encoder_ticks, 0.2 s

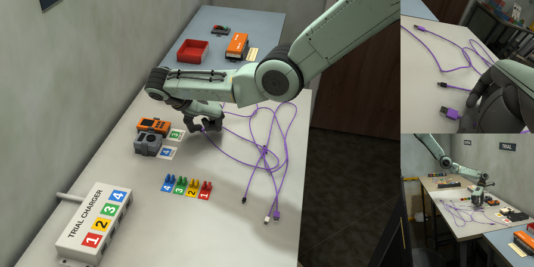R joints 30 30 45 -34 -100 136, 446 -363 867, -3 -13 -99, -95 -31 7, 6, tips 22 39 128, 24 74 130, 8 53 90, -13 48 79. Torso joints 825. Base. Camera 458 606 1620, 0 -78 -62, -100 -1 1
2386,2392,2557,1662,916,3595,6,22,39,128,24,74,130,8,53,90,-13,48,79,825,0,0,2048

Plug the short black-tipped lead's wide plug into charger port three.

2387,2405,2510,1669,943,3610,5,22,39,128,24,74,130,7,53,90,-13,48,79,825,0,0,2048
